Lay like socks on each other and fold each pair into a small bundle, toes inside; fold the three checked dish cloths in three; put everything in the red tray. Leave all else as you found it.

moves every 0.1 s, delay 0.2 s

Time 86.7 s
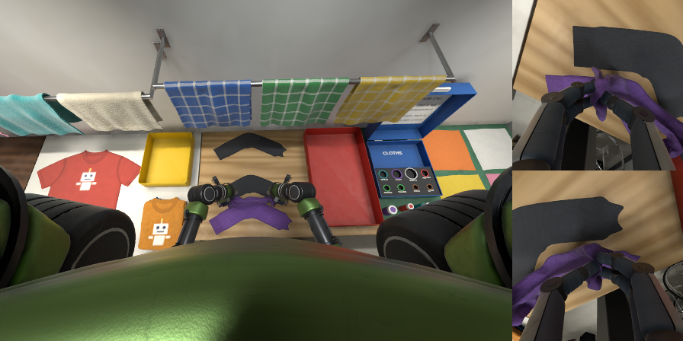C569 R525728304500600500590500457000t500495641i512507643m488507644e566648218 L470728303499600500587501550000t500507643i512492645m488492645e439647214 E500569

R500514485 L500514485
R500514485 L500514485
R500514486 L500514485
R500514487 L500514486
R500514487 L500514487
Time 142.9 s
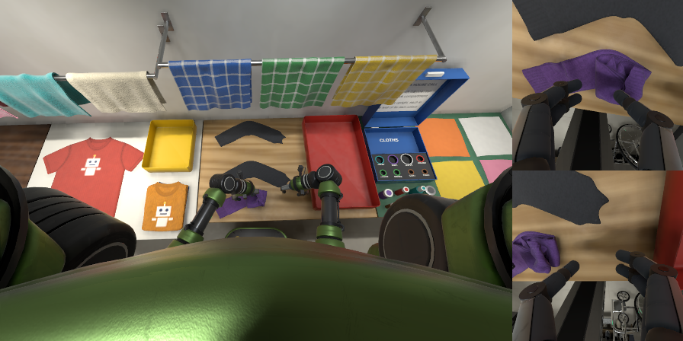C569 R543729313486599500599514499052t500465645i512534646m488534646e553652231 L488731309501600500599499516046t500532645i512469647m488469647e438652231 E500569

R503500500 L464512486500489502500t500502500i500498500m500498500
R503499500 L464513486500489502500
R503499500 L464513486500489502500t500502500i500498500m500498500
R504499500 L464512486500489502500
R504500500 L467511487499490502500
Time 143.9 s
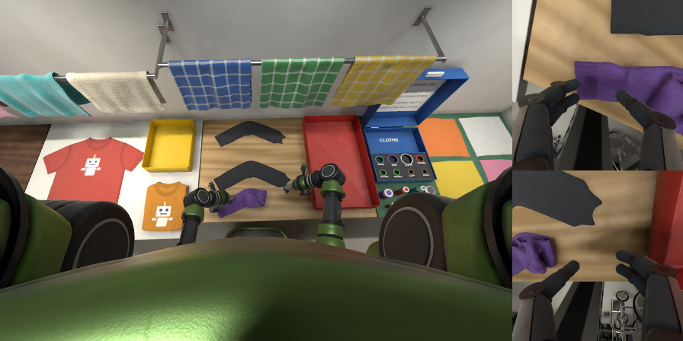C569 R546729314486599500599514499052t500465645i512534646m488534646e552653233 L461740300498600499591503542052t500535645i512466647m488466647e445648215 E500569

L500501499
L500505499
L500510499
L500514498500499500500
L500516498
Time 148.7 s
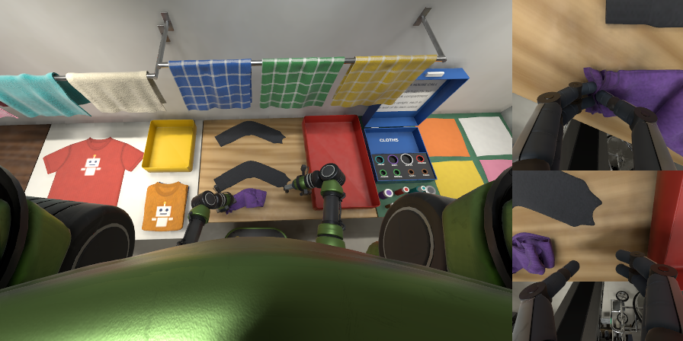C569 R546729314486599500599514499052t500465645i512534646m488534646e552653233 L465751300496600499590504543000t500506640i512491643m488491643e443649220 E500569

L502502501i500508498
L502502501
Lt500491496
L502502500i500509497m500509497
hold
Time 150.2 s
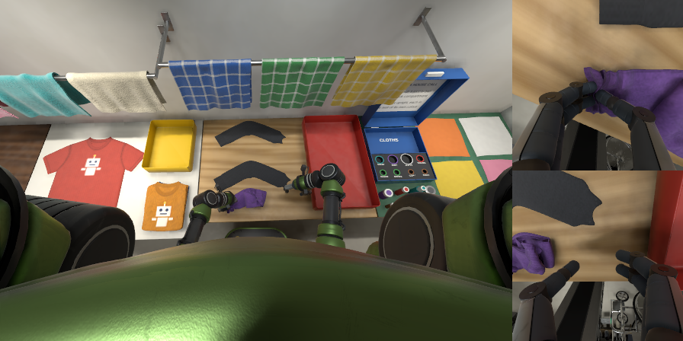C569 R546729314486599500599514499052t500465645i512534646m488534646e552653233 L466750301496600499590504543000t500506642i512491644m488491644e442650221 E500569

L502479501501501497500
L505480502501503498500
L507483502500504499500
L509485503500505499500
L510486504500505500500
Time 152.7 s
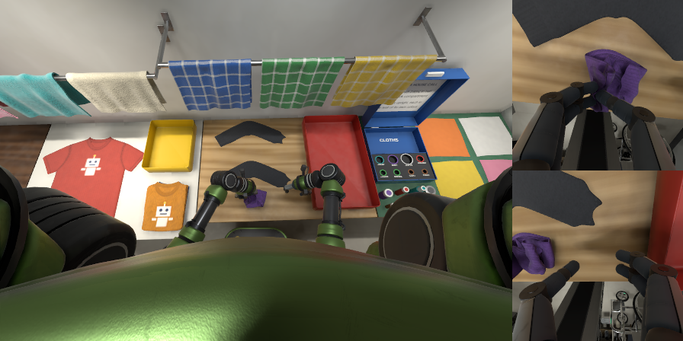C569 R546729314486599500599514499052t500465645i512534646m488534646e552653233 L491730310500600500600500506000t500506642i512492644m488492644e439652233 E500569

hold
hold
hold
L504502500500501500500
L508504501500502501500
L512506502500503501500
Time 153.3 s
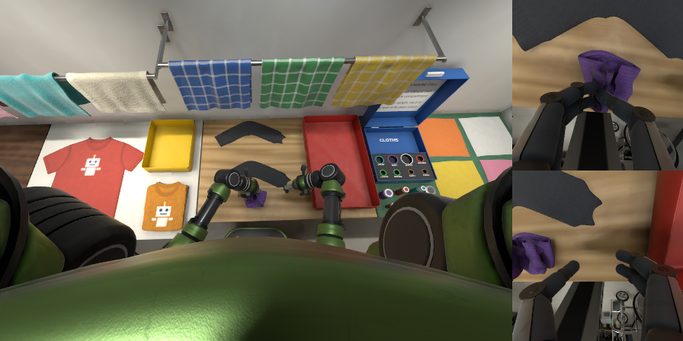C569 R546729314486599500599514499052t500465645i512534646m488534646e552653233 L493731311501600500600499503000t500506642i512492644m488492644e439653236 E500569

L512506501500503501500
L513506501501503500500
L513506502
L512508501500502500500
L511510500500502500500
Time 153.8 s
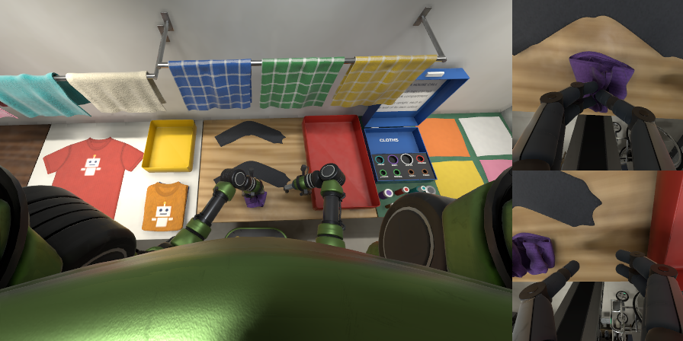C569 R546729314486599500599514499052t500465645i512534646m488534646e552652232 L498734312500600500600500499000t500506642i512492644m488492644e440653239 E500569

L510511500500502500500
L510510500
L507507500
hold
hold
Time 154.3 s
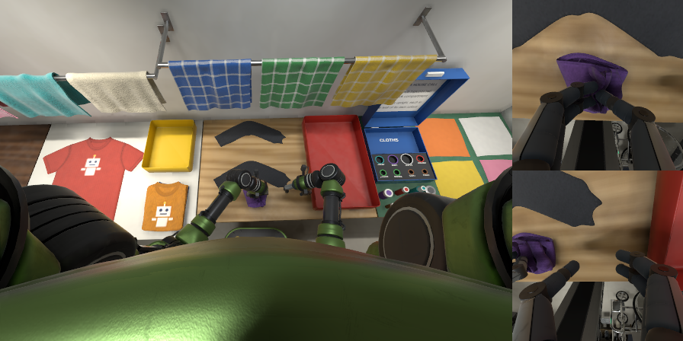C569 R546729314486599500599514499052t500465645i512534646m488534646e552652232 L503738312499600500600501496000t500506642i512492644m488492644e442654243 E500569

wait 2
Lm500509497
L501500499t500490496i500508497
Lt500495498i500505498m500505498
Lt500505502i500497501m500497501
L501500499t500511503i500492502m500492502
Lt500512503i500491502m500491502
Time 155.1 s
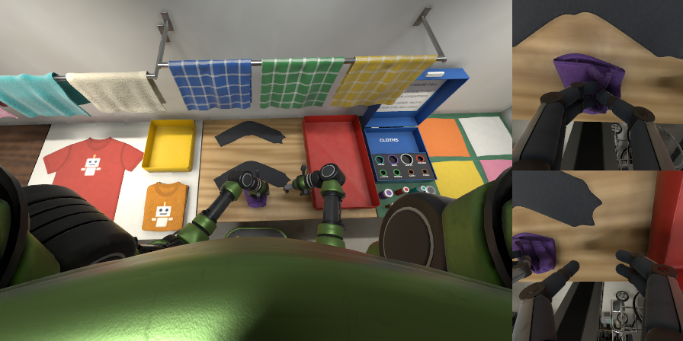C569 R546729314486599500599514499052t500465645i512534646m488534646e552652232 L504739312500600500600500496000t500506642i512492644m488492645e443654244 E500569

L501500499t500512502i500490501m500490501
L502500499t500507501i500494501
L506500499
L510500499t500501500m500499500
L513500499
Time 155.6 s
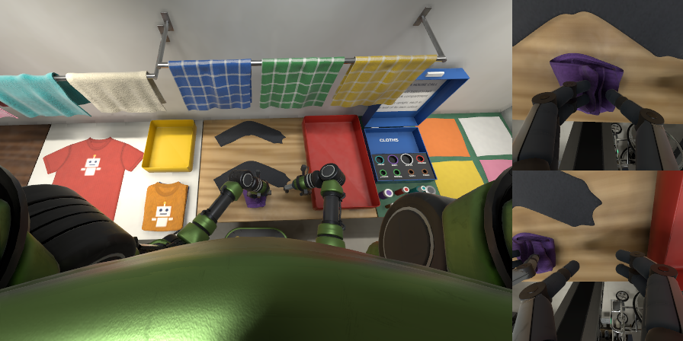C569 R546729314486599500599514499052t500465645i512534646m488534646e552652232 L505739312500600500600500496023t500521645i512481646m488481646e443654245 E500569

L515500499
L515500499
L515500499
L514500499
L514499499i500499500
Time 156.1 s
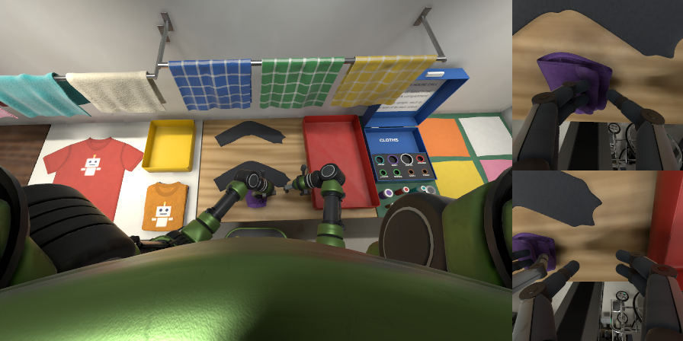C569 R546729314486599500599514499052t500465645i512534646m488534646e552652232 L510739312499600500600501496024t500521645i512481647m488480646e444654247 E500569

L510496499
L506491499m500499500
L503488499
L502486499t500501500i500499500
L502486499
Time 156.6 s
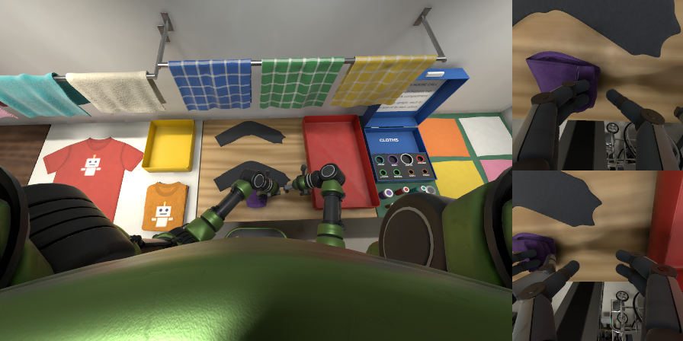C569 R546729314486599500599514499052t500465645i512534646m488534646e552652232 L515738312500600500600500497024t500521645i512480647m488480646e446654249 E500569

L502487499
L501491499
hold
L500498500
hold
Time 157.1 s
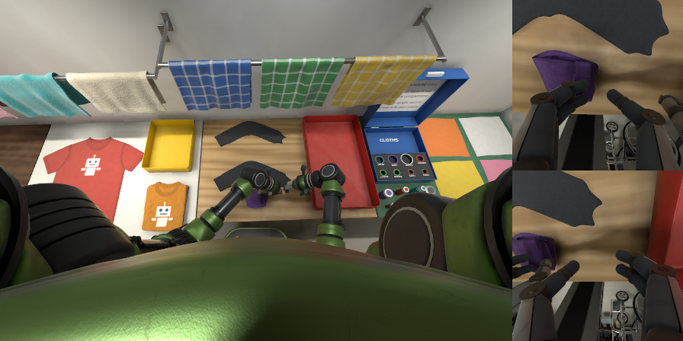C569 R546729314486599500599514499052t500465645i512534646m488534646e552652232 L516733312500600500600500496026t500522646i512479647m488479646e445654249 E500569

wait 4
L485495501500498500500t500502500i500498500m500498500
L471491503500495500500t500503500i500497500m500496500
L459488504500492500500t500503500
L457487504500491500500t500504500i500496500m500496500
L456487504500491500500
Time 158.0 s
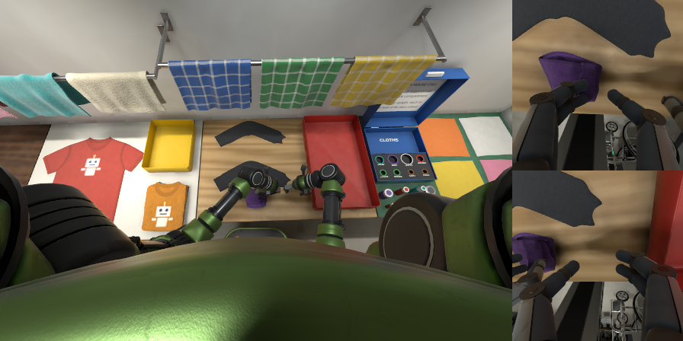C569 R546729313486599500599514499052t500465645i512534646m488534646e552652232 L512731313500600500600500499029t500524646i512478647m488478646e444654246 E500569

L457487505500492500500t500503500i500496500m500497500
L457487505500492500500t500502500
L457488505500491501500t500503500i500497500m500497500
L457492508501490501500
L457496510500489501500t500503500i500497500m500496500
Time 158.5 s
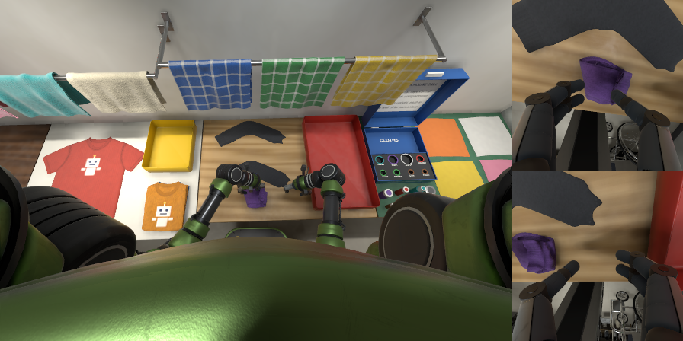C569 R546729314486599500599514499052t500465645i512534646m488534646e552652233 L494726315501600500599499511038t500528646i512473647m488473646e440653237 E500569

L457499513501488501500
L456500513500487501500t500503500i500496500m500496500
L457500513500487501500
L457499514500487500500t500504500i500496500m500497500
L457499514500487500500
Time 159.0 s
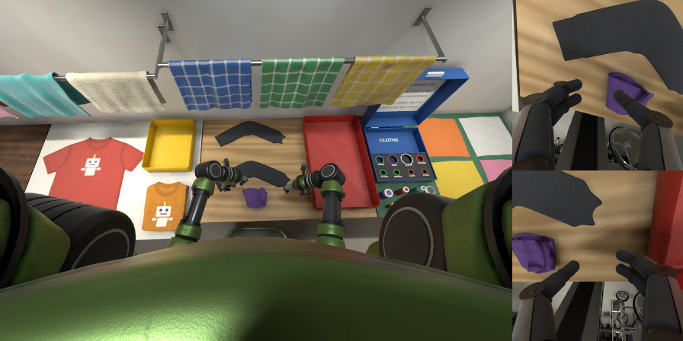C569 R546729314486599500599514499052t500465645i512534646m488534646e552653233 L475724320500600500596500528046t500532646i512469647m488469647e443652232 E500569

L459500513500488501500
L471500509500491501500
hold
hold
hold
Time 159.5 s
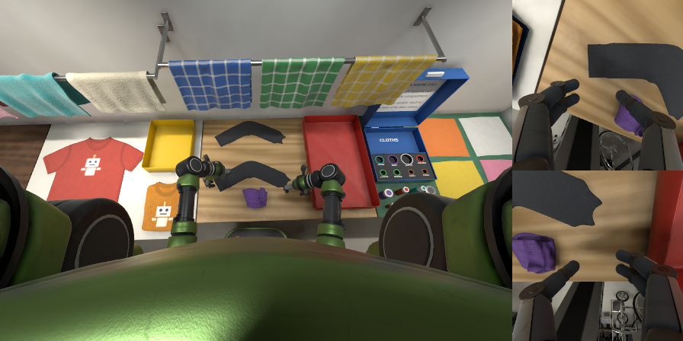C569 R546729314486599500599514499052t500465645i512534646m488534646e552652232 L457724326501600500589500545052t500535646i512466647m488466646e447653234 E500569

hold
hold
R487499498500500499500t500496500i500504500m500505500
R473499497500500498500
R462499496500500497500t500490500i500510500m500510500
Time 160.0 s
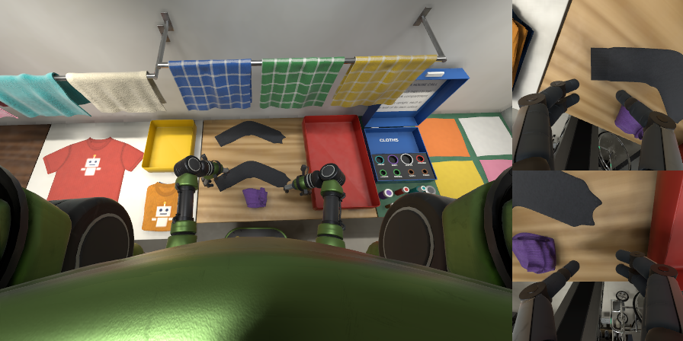C569 R546729314486599500599514499052t500465645i512534646m488534646e552653233 L456724327500600500589500546053t500536646i512466647m488466646e447653234 E500569

R460499495500500496500t500496500i500504500m500503500
R460499495500500496500t500490500i500510500m500510500
R460500495500500497500t500497500i500504500m500504500
R461500496500500497500t500489500i500511500m500511500
R461500496501500498500t500497500i500504500m500503500
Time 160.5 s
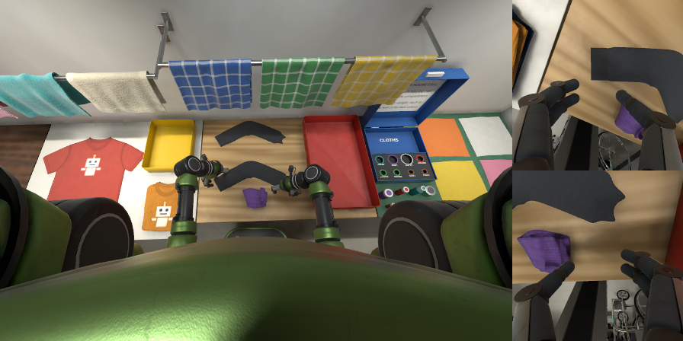C569 R532729312491600500600509499069t500456646i512542646m488542646e557652229 L456724327500600500589500546053t500536646i512466647m488466646e447653234 E500569

R465501497501500498500t500489500i500511500m500510500
R469504497500500498500t500496500i500504500m500504500
R473506498500500498500t500489500i500511500m500512500
R474507498t500496500i500504500m500505500
R475506498500500499500t500489500i500511500m500511500
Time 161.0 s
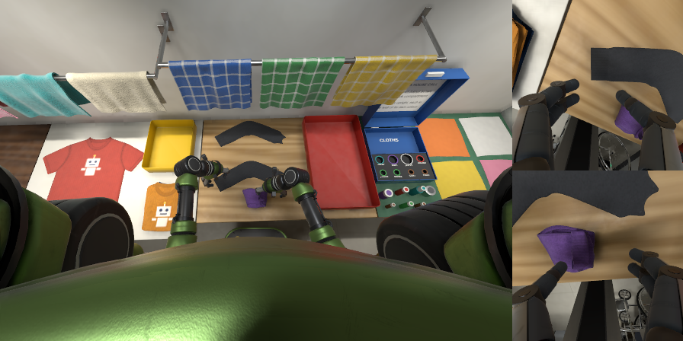C569 R516729311496600500600504499092t500445646i512554647m488553647e562652232 L456724327500600500589500546053t500536646i512466647m488466646e447653234 E500569

R475506498500500499500t500495500i500505500m500504500
R475506498500500498500t500489500i500512500m500511500
R476507497t500490500i500511500m500511500
R482504498
hold
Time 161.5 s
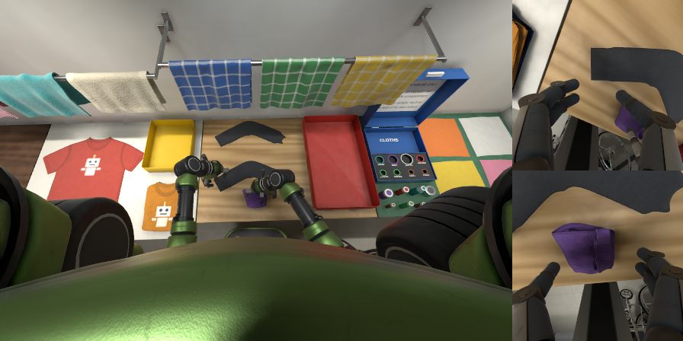C569 R505733311499600500600501500114t500434646i512565647m488565647e562653237 L456724327500600500589500546053t500536646i512466647m488466646e447653234 E500569

hold
hold
hold
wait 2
R501499499
R501499499500500499500
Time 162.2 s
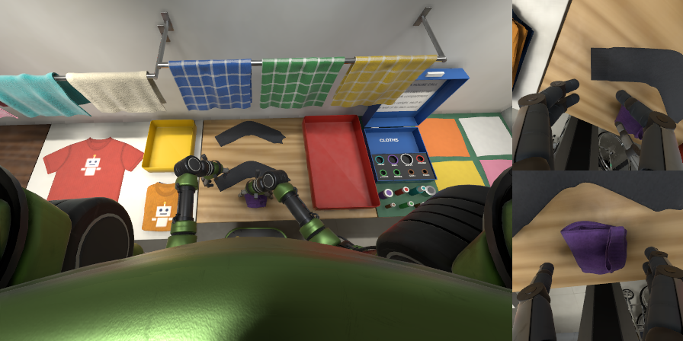C569 R501734310499600500600501499126t500425646i512574647m488574647e562653240 L456724327500600500589500546053t500536646i512466647m488466646e447653234 E500569

hold
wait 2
R500508499
R500516499
R500523499
R500524499
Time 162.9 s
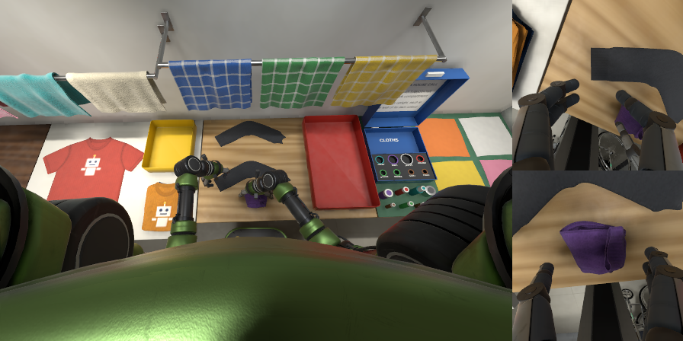C569 R501734310500600500600500499126t500425646i512574647m488574647e562653240 L456724327500600500589500546053t500536646i512466647m488466646e447653234 E500569

R500524499
R500523499
R500519499
R500515499
R501512499
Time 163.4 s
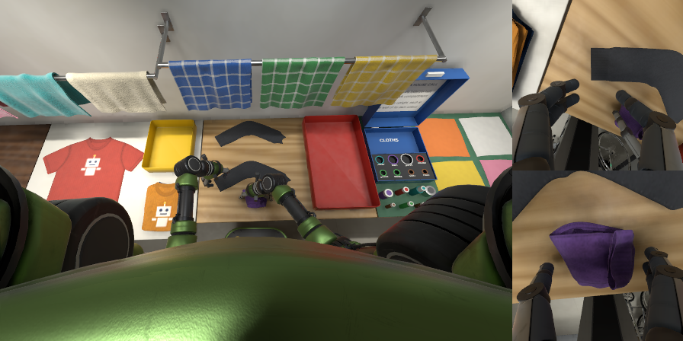C569 R501744310500600499600500499126t500425646i512574647m488574647e560654243 L456724326500600500589500546053t500536646i512466647m488466646e447653234 E500569

R501510499
R501506499
hold
R500500499
hold
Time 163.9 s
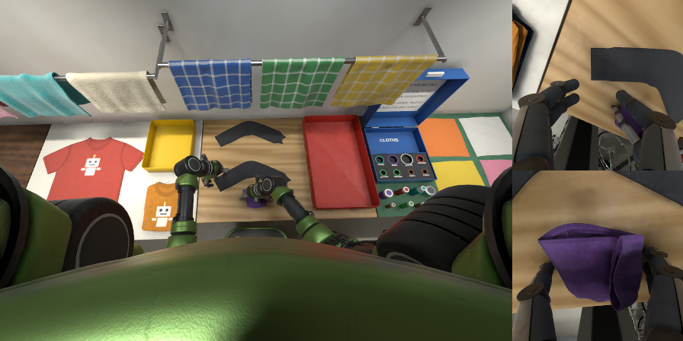C569 R501750310500600499600500500126t500425646i512574647m488574647e558654245 L456724326500600500589500546053t500536646i512466647m488466646e447653234 E500569

hold
Rt500502500i500498500m500498500
Rt500505502i500495501m500495501
Rt500501500i500499500m500499500
Rt500503501i500498501m500498501
Rt500506502i500496502m500496502
Rt500508502i500494502m500494502
Rt500506502
hold
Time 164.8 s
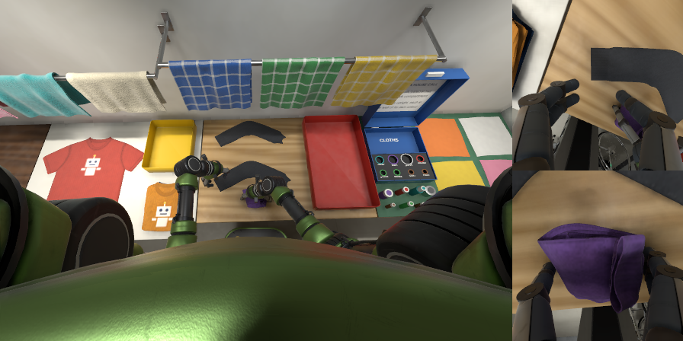C569 R501750310500600499600500499123t500430647i512570648m488570648e558654245 L456724326500600500589500546053t500536646i512466647m488466646e447653234 E500569

Rt500503500i500498500m500498500
Rt500502500
Rt500502500
Rt500502500i500498500m500499500
hold
Rt500502500m500498500
Rt500502500i500499500
Ri500499500
Rt500502500m500499500
Rt500502500i500498500
Rm500499500
Rt500502500m500499500
Rm500498500
Rt500502500i500499500
Ri500498500
hold
Rt500502500m500499500
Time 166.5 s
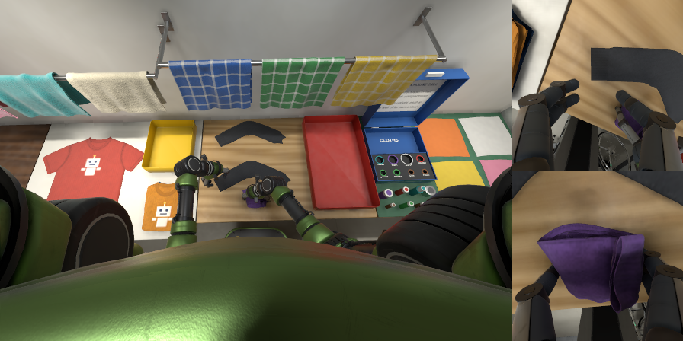C569 R501750310500600499600500499102t500441648i512560649m488561649e559654245 L456724327500600500589500546053t500536646i512466647m488466646e447653234 E500569

hold
Ri500498500m500498500
Ri500498499m500498499
hold
Rt500502499i500498499m500498499
Rt500503500i500498500
Ri500498500m500498500
Rt500504500i500497500m500497500
hold
Ri500497500m500497500
Rt500503499i500497499m500497499
Rt500503499i500496499m500497499
Rt500504499m500497499
Rt500506499i500495500m500495500
Rt500506499i500494500m500494500
Rt500509499i500491500m500492500
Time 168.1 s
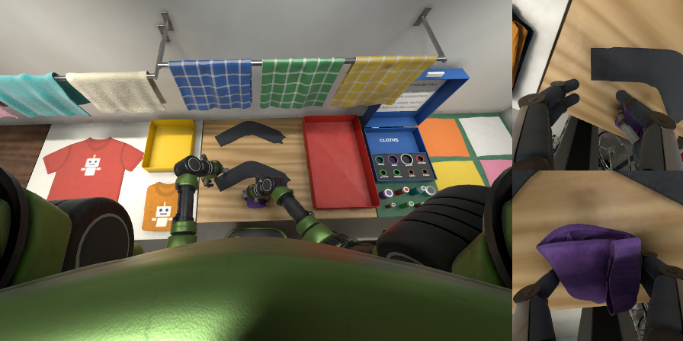C569 R501750310500600499600500499084t500450647i512551647m488551647e558654245 L456724326500600500589500546053t500536646i512466647m488466646e447653234 E500569

Rt500510499i500490499m500491499
Rt500510499i500490499m500490499
Rt500511499i500489499m500489499
Rt500511498i500489499m500489499
Rt500510498i500490499m500489499
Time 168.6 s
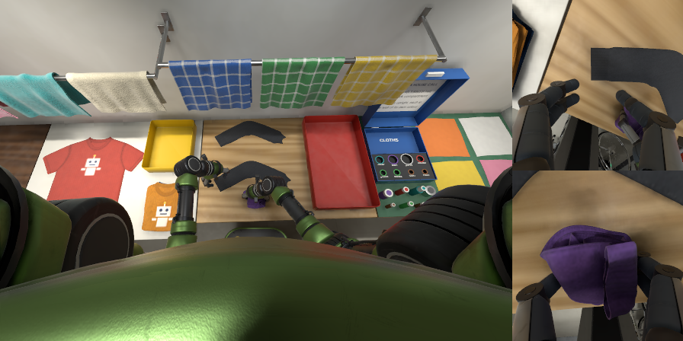C569 R501750310500600499600500499062t500462645i512540647m488541647e558654245 L456724327500600500589500546053t500536646i512466647m488466646e447653234 E500569

R500498499t500509499i500490499m500490499
R500495499t500508499i500491499m500491499
R500491499t500507499i500492499m500492499
R500489499t500507499i500493499m500493499
R500488500t500506499i500494499m500494499
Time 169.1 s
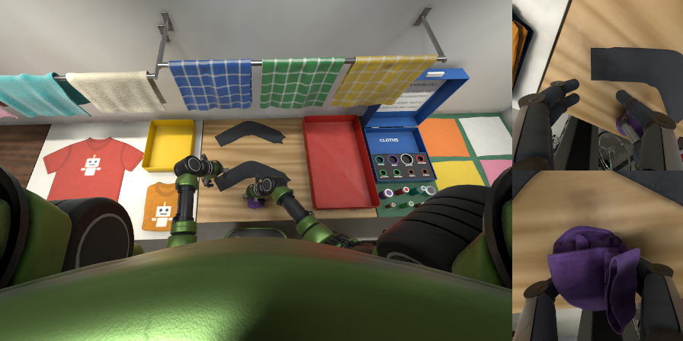C569 R501749310500600499600500499034t500475643i512526645m488526645e559654245 L456724326500600500589500546053t500536646i512466647m488466646e447653234 E500569

R500488499t500506499i500494499m500495499
R500488499i500495500m500495500
R500488499t500505500i500495500m500495500
R500488500m500495500
R500488500t500505499i500495499
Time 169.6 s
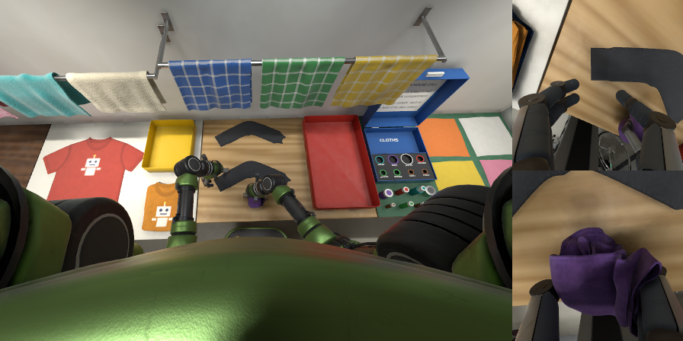C569 R501745310500600499600500499019t500482643i512519645m488519645e560654243 L456724326500600500589500546053t500536646i512466647m488466646e447653234 E500569

R500490499t500503500i500496500
R500493499t500501500i500498500m500498500
Rt500500501i500499500m500499500
hold
Rt500500501i500500501m500500501
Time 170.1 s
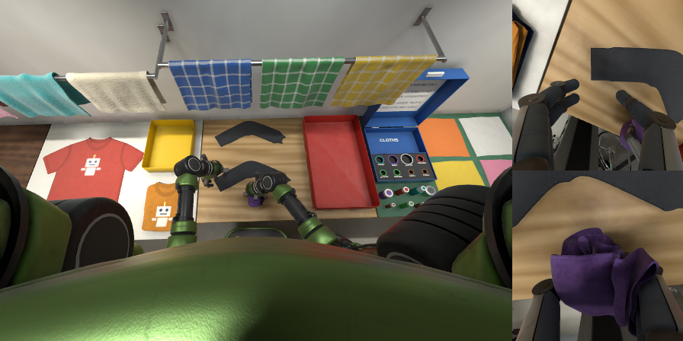C569 R501740310500600500600500499017t500483644i512517646m488517645e561654242 L456724326500600500589500546053t500536646i512466647m488466646e447653234 E500569

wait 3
Ri500498499m500498499
hold
hold
Ri500499500m500499500
Rt500501500
R502496499
R506485500
R511472501
R514463502
R517463503
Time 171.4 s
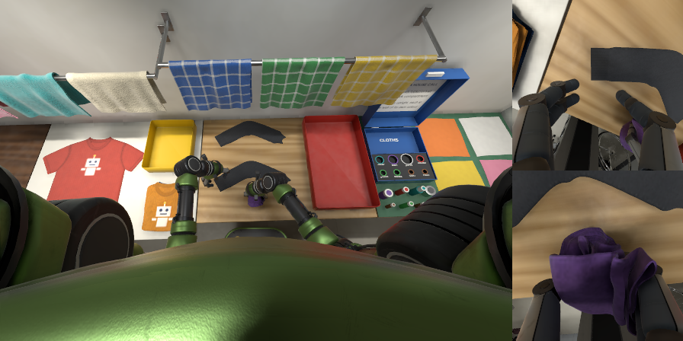C569 R502739310500600499600500500021t500480646i512519647m488518647e561654241 L456724326500600500589500546053t500536646i512466647m488466646e447653234 E500569

R523472504
R529482506
R533490507
R535492508
R535493508
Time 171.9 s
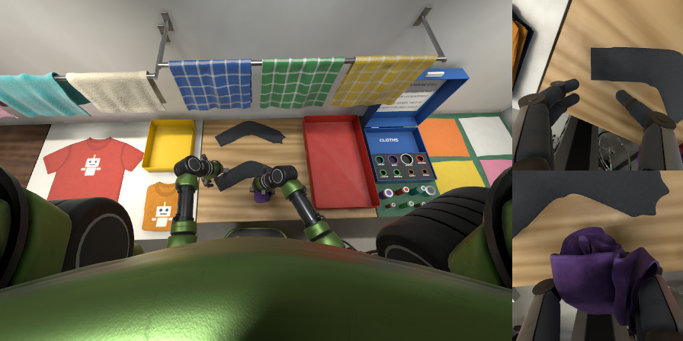C569 R510726312500600500600500499021t500480646i512519647m488518647e562653235 L456724327500600500589500546053t500536646i512466647m488466646e447653234 E500569

R535492508
R534493507
R534493508
R534493508
R535493508
